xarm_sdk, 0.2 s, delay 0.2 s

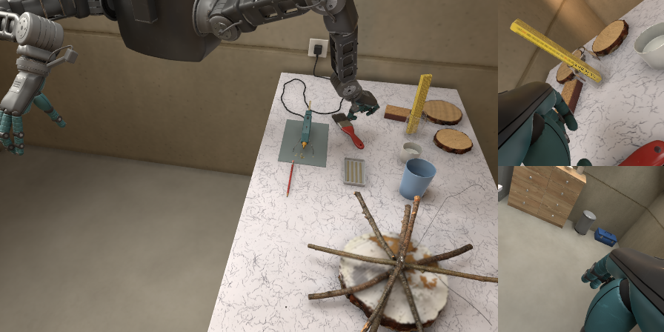R 597 30 355, 4 7 -100, 100 -9 3, 96, tips 15 -12 123, 21 106 124, 4 106 125, -13 107 122. L -153 671 95, -23 -9 -97, 67 -74 -9, 24, tips 17 -20 106, 16 -74 108, 6 -43 75, -10 -40 66. Base. Camera 1028 726 870, -68 -29 -67, -39 92 0
right.set_servo_cartesian([597.0, 29.9, 355.1, 178.1, -4.4, 84.8])
right.set_gripper_position(850)
right.move_thumb(15.0, -12.0, 123.1)
right.move_index(21.1, 105.6, 124.2)
right.move_middle(4.0, 106.3, 125.3)
right.move_ring(-12.5, 106.7, 121.6)
left.set_servo_cartesian([-153.3, 670.8, 94.9, -174.9, 13.3, 43.3])
left.set_gripper_position(213)
left.move_thumb(16.5, -19.6, 106.0)
left.move_index(16.4, -74.0, 107.5)
left.move_middle(6.1, -43.5, 74.6)
left.move_ring(-9.6, -39.7, 66.0)
base.move(0.0, 0.0, 0.0)

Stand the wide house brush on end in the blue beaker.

right.move_thumb(14.9, -12.0, 123.1)
left.set_servo_cartesian([-155.5, 663.4, 39.1, -179.9, 18.7, 36.6])
left.set_gripper_position(214)
left.move_thumb(16.5, -19.6, 105.9)
left.move_index(16.2, -73.9, 107.6)
left.move_middle(6.3, -43.5, 74.9)
left.move_ring(-9.6, -39.6, 66.0)
base.move(0.0, -0.3, 0.0)
